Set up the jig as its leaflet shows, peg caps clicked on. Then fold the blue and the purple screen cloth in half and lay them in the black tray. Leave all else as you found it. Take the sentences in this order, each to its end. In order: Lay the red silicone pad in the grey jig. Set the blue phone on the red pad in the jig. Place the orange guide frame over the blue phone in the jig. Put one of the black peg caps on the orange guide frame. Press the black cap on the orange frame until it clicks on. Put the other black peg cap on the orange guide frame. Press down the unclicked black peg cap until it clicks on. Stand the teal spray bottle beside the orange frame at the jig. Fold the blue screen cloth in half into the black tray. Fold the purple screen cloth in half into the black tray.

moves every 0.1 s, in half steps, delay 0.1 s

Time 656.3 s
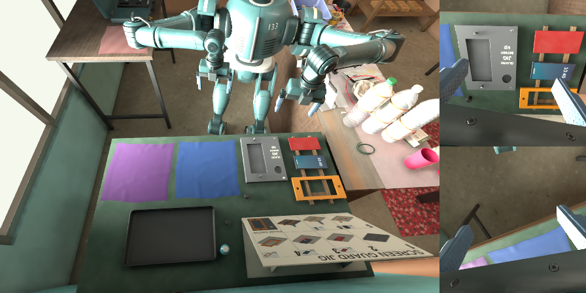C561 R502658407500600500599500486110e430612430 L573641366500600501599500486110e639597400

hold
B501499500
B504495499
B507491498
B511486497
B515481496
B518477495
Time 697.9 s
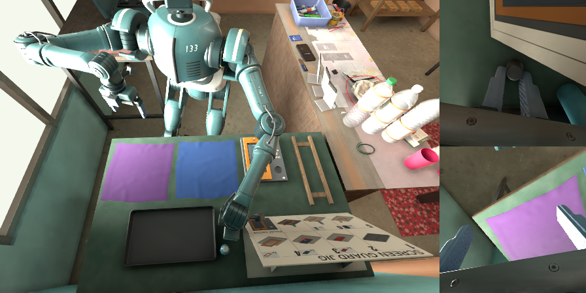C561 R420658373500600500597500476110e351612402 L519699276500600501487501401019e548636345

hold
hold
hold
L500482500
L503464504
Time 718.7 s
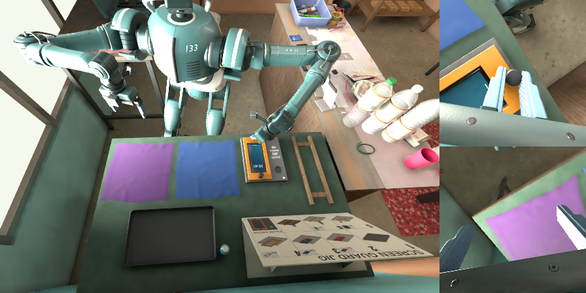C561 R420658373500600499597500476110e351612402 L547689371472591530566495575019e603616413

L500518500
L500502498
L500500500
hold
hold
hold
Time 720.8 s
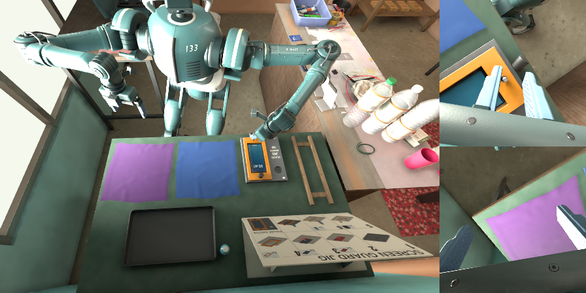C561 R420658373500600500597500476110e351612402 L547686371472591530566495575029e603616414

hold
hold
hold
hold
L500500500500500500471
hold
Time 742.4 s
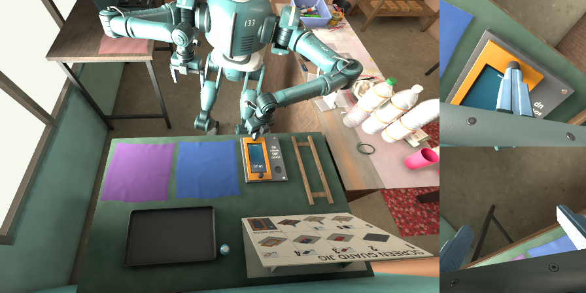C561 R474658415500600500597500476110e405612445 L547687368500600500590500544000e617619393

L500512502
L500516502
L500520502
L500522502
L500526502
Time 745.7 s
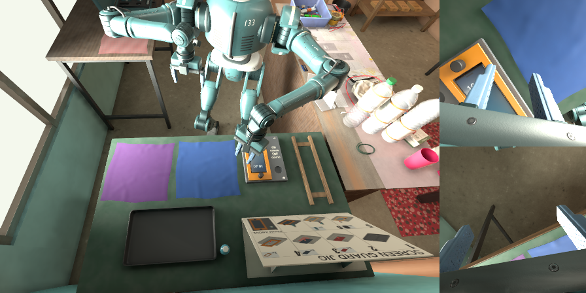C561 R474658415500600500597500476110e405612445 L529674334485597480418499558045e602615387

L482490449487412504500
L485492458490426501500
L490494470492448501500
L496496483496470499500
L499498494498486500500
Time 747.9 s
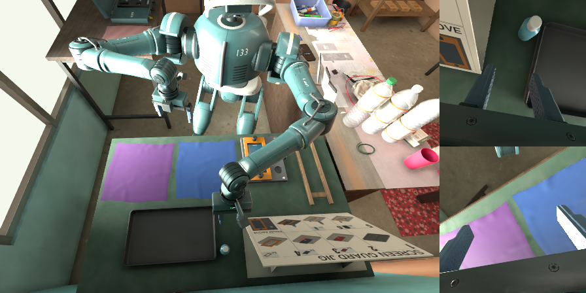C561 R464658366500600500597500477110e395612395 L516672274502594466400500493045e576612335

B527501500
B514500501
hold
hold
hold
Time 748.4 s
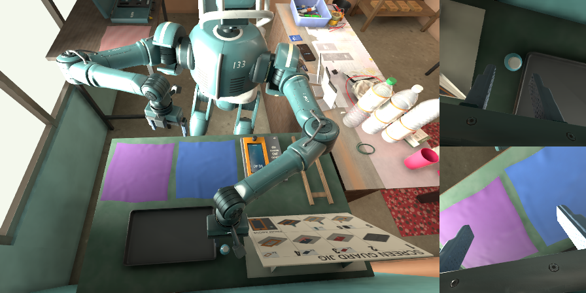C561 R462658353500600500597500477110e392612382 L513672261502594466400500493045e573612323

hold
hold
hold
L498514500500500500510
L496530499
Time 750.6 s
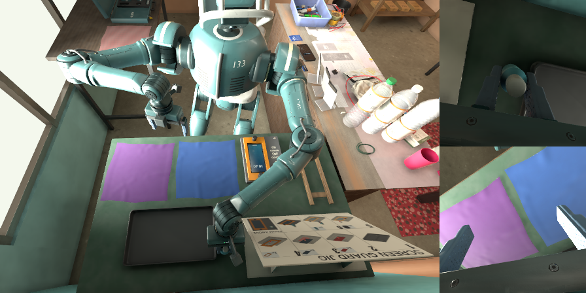C561 R462658353500600500597500477110e392612382 L513690256502594466400500493030e568622322

hold
L500500500500500500494
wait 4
L502480502
L503458508500504500500
L506442531500522500500
L510442558500544500500
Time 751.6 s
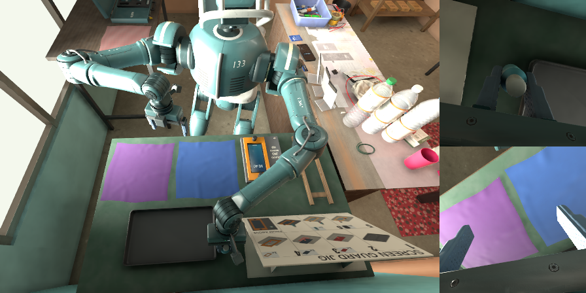C561 R462658353500600500597500477110e392612382 L513685258501594466400500496029e570620322

L519454585500564500500
L524470604502578500500
L534482608502582500500
L545486603502582500500e607496547
L559492599502584498500e604502554
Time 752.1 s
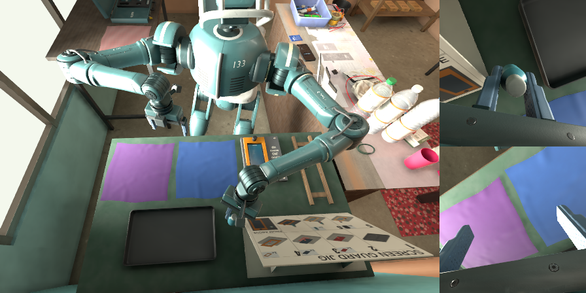C561 R462658353500600500597500477110e392612382 L520675281481594471417500555029e595614328

L571496590502584498500e599510562
L581500586502582500500
L590500583502584500500
L590500583502584500500
L592502583502584500500
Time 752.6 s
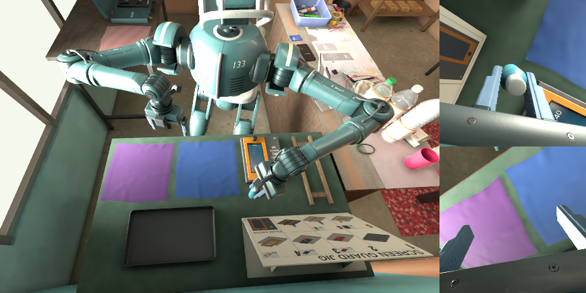C561 R462658353500600500597500477110e392612382 L541674304466594492476500597029e622616345

L590504583502582498500
L589506585502582498500
L583510586502580500500
L576512581502574500500
L556512564502556500500
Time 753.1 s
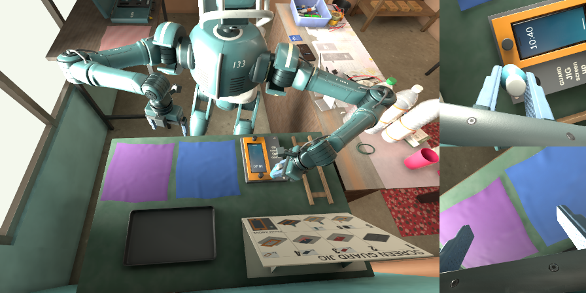C561 R462658353500600500597500477110e392612382 L563675325469594516547500588029e636621365

L537508541500536498500
L517504521500518498500
L507502507
hold
hold
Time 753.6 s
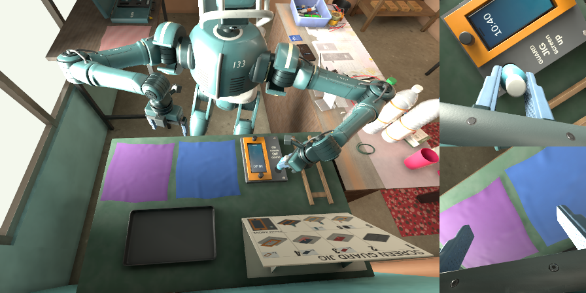C561 R462658353500600500597500477110e392612382 L570677333474594523566500575029e639623372

L500516500
L502532502
L502536502
L502532500
L500526500500502500500
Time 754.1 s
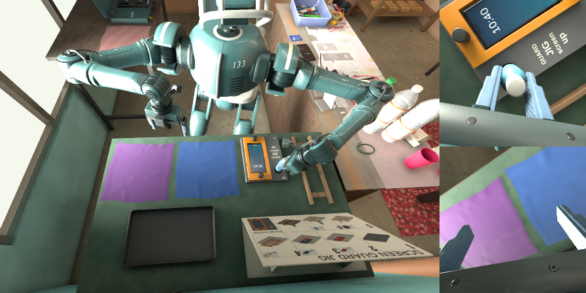C561 R462658353500600500597500477110e392612382 L571683333474594523565500576029e640623372

L500522500
L500514500
hold
hold
hold
R500500500500500500460 L500498500500500500517
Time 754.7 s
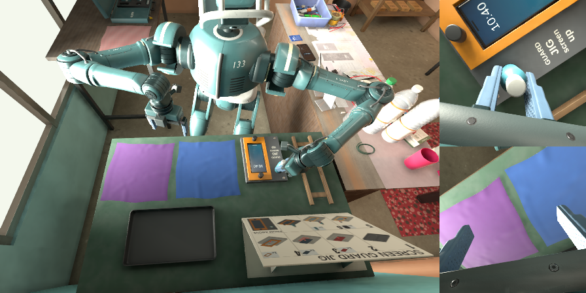C561 R462658353500600500597500477110e392612382 L571687333474594523566500575029e639624371

R500500500500500500460
R500500500500500500460 L500500500
R500500500500500500460
R500500500500500500460
R500500500500500500464
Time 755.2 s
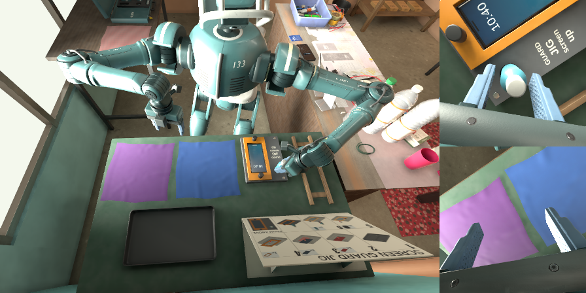C561 R462658353500600500597500477078e392612382 L571687333474594523566500575046e639624371

hold
hold
hold
hold
R500502498500510500500 L502490498
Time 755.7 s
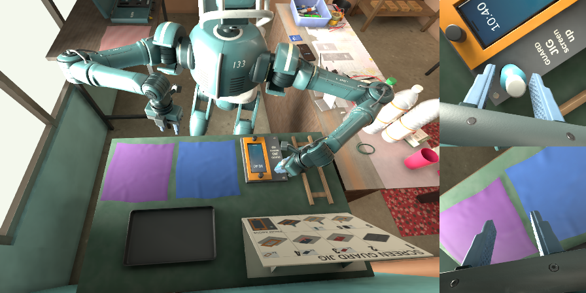C561 R462658353500600500597500477046e392612382 L571687333474594523566500575046e639624371

R501506496500526500500 L509470493
R503510492500550500500 L514442486
R504514488500576500500 L519414480
R502518486500592500500 L494420483497488495500
R502520486500600500500e505496495 L446456495491468489500e486482472
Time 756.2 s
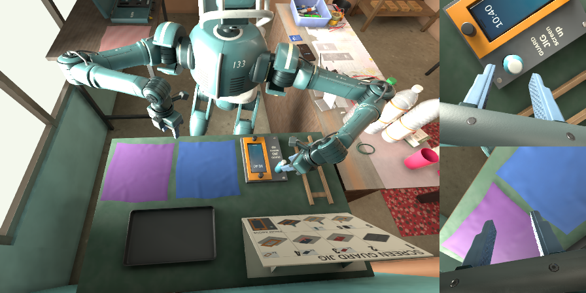C561 R462661351500600500579500439046e393612381 L573673330474594522565500576046e640623372

R504520484500604500500e507492493 L406496505488454482500e475478444
R504518484500608500500e507494493 L389522513489448480500
R504520484500606500500e505500493 L384536519491448481500
R504520484500606500500e507500491 L382538520493448479500
R504520484500604500500e507500491 L388536521495450479500
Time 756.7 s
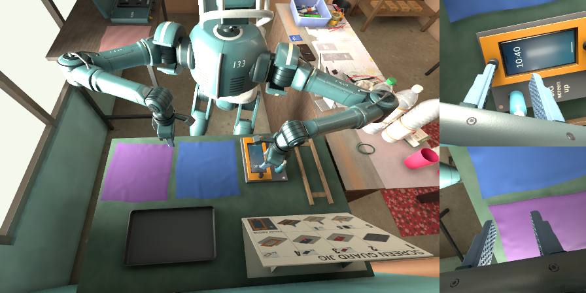C561 R463666347500600500496500400046e394612379 L548675333485599505529500596046e631617356

R502520484500606500500 L394536522496452481500
R502518484500606500500 L413530518498460486500
R504520484500606500500 L438520514499472490500
R506520485500604502500 L467512508501484494500
R506520485500606502500e510496489 L486504502
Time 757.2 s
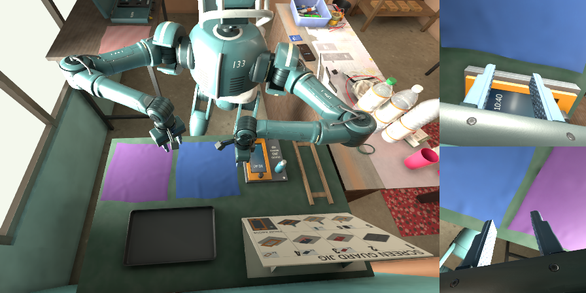C561 R464671343500600500416500445046e396612377 L526682338500600500496500600046e602614331

R504520484500606500500
R502518484500606500500 L500500500
R504520484500606500500
R504520484500606502500
R504520484500606502500
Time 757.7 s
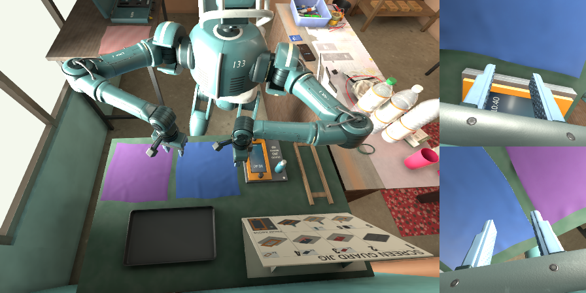C561 R465676339500600500407500537046e398613374 L525682338500600500494500600046e599614329

R504520484500606500500e505502493
R504518484500602500500e509500491
R502518486500598500500e507502493
R502516488500582500500
R501510492500558500500
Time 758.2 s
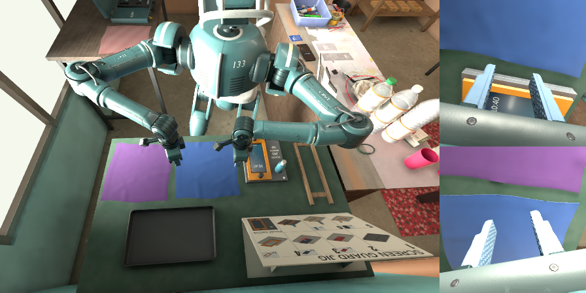C561 R465681335500600500473500596046e400614372 L525682338500600500494500600046e599614330

R503506494500534500500
R502502498500514500500
R500500500
hold
hold
R498518498 L500518502
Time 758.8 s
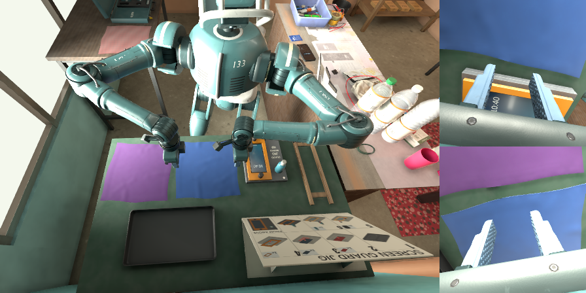C561 R466683334500600500494500600046e401615371 L525682338500600500494500600046e599614330

R499538496 L501538504
R499554496 L501554506500498500500
R497558494 L501558506
R497550495 L499550504
R498538498 L500540502
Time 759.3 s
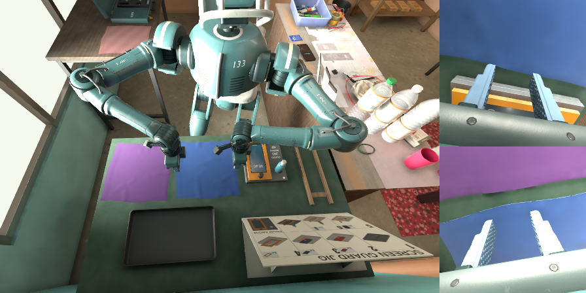C561 R465692333500600500494500600046e401620370 L525692339500600500493500600046e598619329

R500528498 L500530502
R500524500 L500524502
R500516500 L500514500
hold
hold
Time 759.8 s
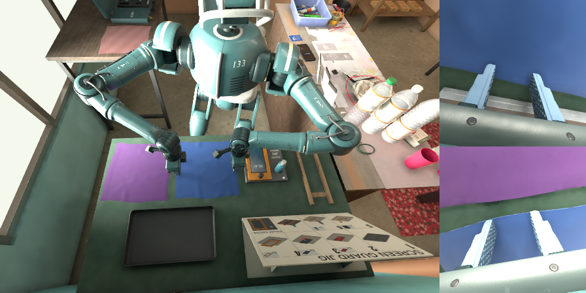C561 R465699333500600500494500600046e402624370 L525699340500600500493500600046e597624328

hold
L500506500
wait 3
L500504500
hold
hold
R500506502500500500491 L500504500500500500491
hold
L500506498
R500506500502500500491 L500506498500500500491
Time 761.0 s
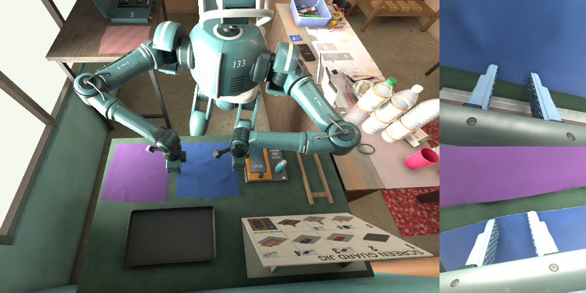C561 R465699333500600499493501600038e402624370 L525699340500600501493499600038e597624328

hold
R500506500502500500491 L500506498500500500491
L500504498
R500506502502500500491 L500504498500500500491
L500506500
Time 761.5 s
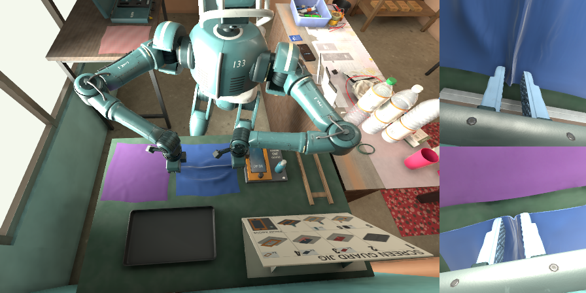C561 R465699332500600500493500600022e402624369 L525699340500600501494499600022e597624328

R499508504500500500494 L502506500500500500494
hold
R500506502502502500497 L502506500500500498497
hold
R500508500500500500497
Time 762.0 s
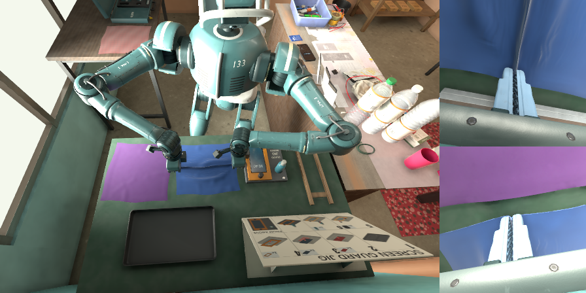C561 R465699333500600499494501600002e402624369 L525699340500600500494500600003e597624328

hold
R500506500 L500506500500500500497
hold
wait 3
R500490500 L502490500
R498472502 L502472500
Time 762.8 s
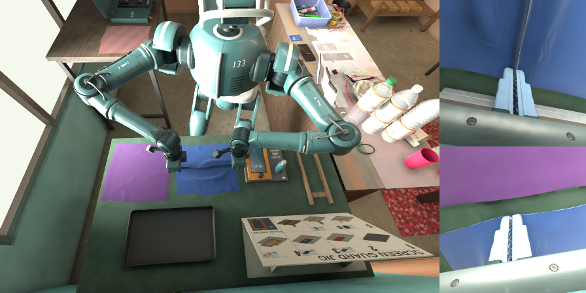C561 R465699333500600499494501600002e402624369 L525699340500600500493500600003e597624328

R498446502 L500446498
R498426500498500500500 L500424498498500500500
R500414500 L500414498
R500410500498500500500 L500410498498500500500
R498410498498500500500 L499410496496500499500
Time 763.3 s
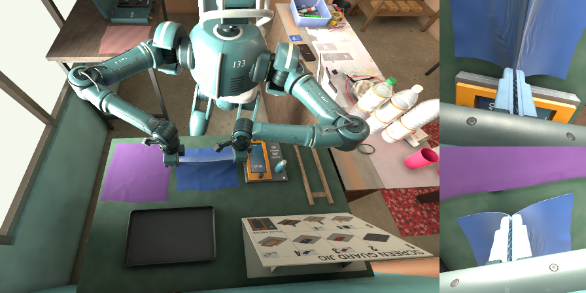C561 R465685333500600498494502600002e400617371 L525685339500600499493501600003e599616329

R495414491496500499500 L497412490e501448510
R490420472494500499500 L492418471494500499500
R484430451488500500500 L485428449488500498500
R476452422478500499500e501480504 L477454420478500497500
R471476401470500498500e499490504 L471478399470500496500
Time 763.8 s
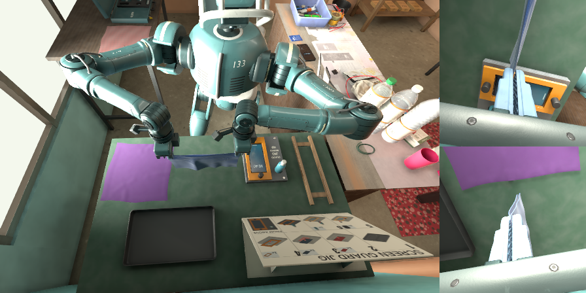C561 R463663328501600493494507600002e400608374 L524662333500600493494507600003e599605331

R468496391468500498500 L469494389468500496500
R467504389468500498500 L467502387468500498500
R467508389468500498500 L467508385468500498500
R467508389470500498500 L467508387468500498500e459502486
R467508389470500498500 L467506387468500498500e457498488
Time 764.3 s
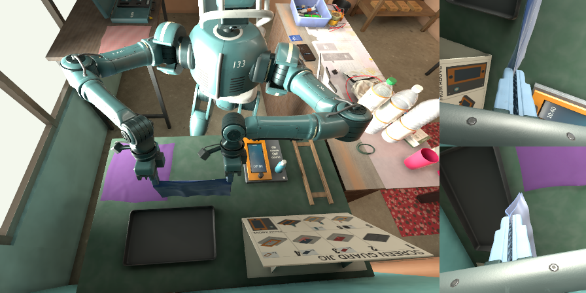C561 R454660300502594467494533594002e400609373 L515660305503595468494532594003e589603328

R467508389468500498500 L467506385468500498500
R467508389468500496500 L467506385468500498500
R467506387468500496500 L467506387468500498500
R467506389468500498500e526522475 L467506389470502498500
R468506393470500498500 L468506393470502498500
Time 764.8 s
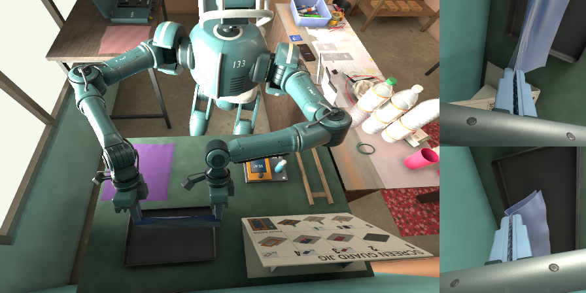C561 R445661272505583444495556582002e404616368 L506661276504582444494557582003e576605325

R473504403472502498500 L473504403472500498500
R475506418476502499500 L477504418476500499500
R482504441482500500500 L482504441482502500500
R489502460488500498500 L489502462488502498500
R494500481 L496502481
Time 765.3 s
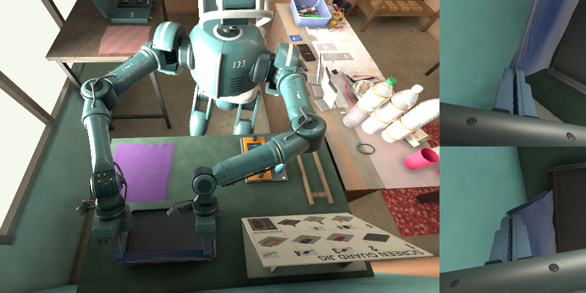C561 R438662249505569427496573568002e412622361 L499662253505569427495573568003e564610323

R499500494 L499502494498500500500
hold
hold
hold
hold
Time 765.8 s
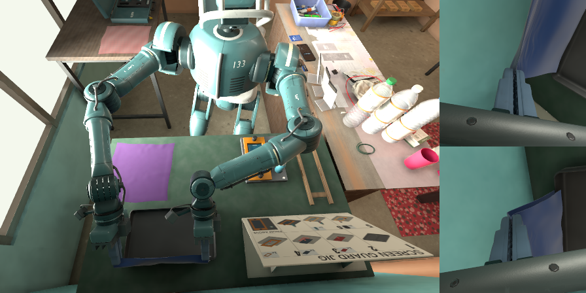C561 R437662247505567426496574567002e414623360 L498662251505567426496574567003e562611323

hold
hold
hold
hold
hold
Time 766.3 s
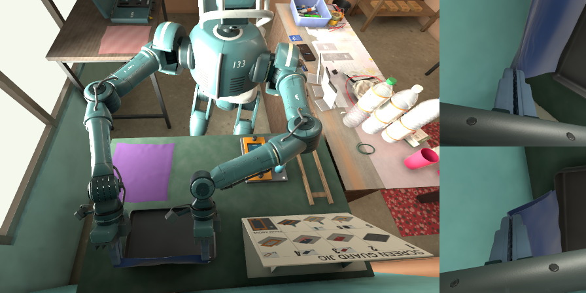C561 R437662247505567426496574567002e414623360 L498662251505567426496574567003e562611323

R500514502 L500514502
R499528506 L499528506
R498542512 L498542512
R498548518502500500500 L498546518502500500500
R498550528508500501500 L498550528508500501500
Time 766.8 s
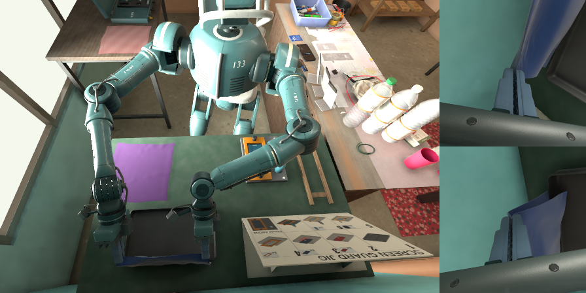C561 R437667248505567426496574567002e413625361 L498667252505567426496574567003e562613323

R497550538514500502500 L499550536514500500500
R498546542514500502500 L498550542516500500500
R496548544514500500500 L496548542514500502500
R496548544516500500500 L496548544514498502500
R496546544516500502500 L496546544514498500500
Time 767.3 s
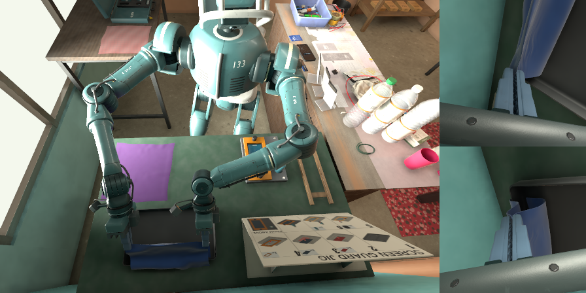C561 R437680257505574433495567574002e408628364 L497680262504574433495567574003e563618322

R498540544516500502500e486500510 L496542544516500500500e500510498
R496536544516500502500e486498512 L496538544516500502500e504504501
R496534546516500500500e486500512 L498534544516500502500e504508501
R498530546514500500500 L498530544516500500500
R496524544510500501500 L496522544
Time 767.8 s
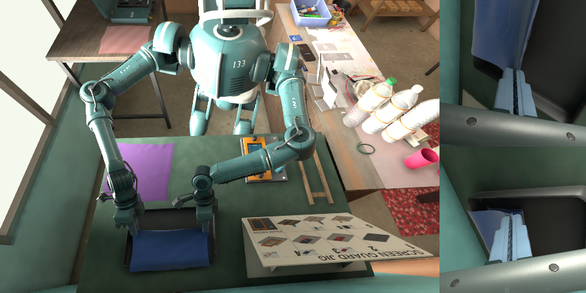C561 R436691269504583444495556583002e404629368 L497691273504583444494556582003e563621322

R496518544508500501500 L496518544506500501500
R497510536 L497510534
R498504526 L498506526
R500502514 L498502516
R499502506 L499500506
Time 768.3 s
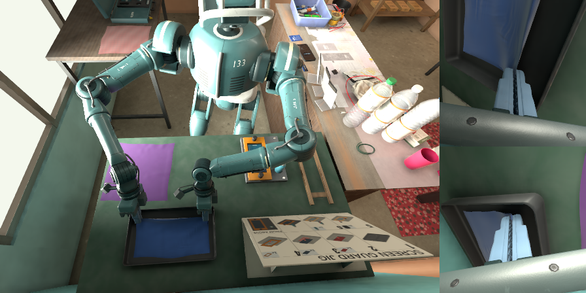C561 R435695279504586448495552585002e399629372 L496695283504586448494552585003e564623322

hold
R500500500
hold
R500500500500500500512 L500500498500500500512
hold
R500500500
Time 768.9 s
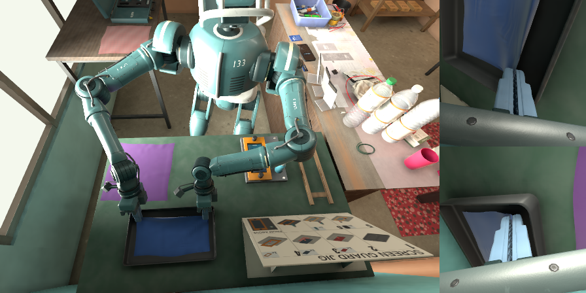C561 R435695280504586449495552586002e399629373 L496695284504586448494552585004e564622322

hold
hold
hold
hold
hold
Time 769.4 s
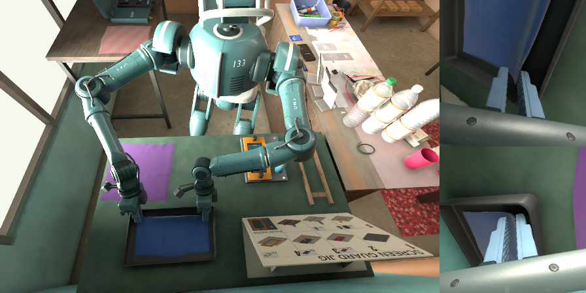C561 R435695280504586449495552586014e399629373 L496695284504586448494552585015e564622322

R500496500 L500498502
R499482508 L499484508
R495466520 L496466518
R482450542504500501500 L483450538504500501500
R465444564512500502500 L466446558510502501500
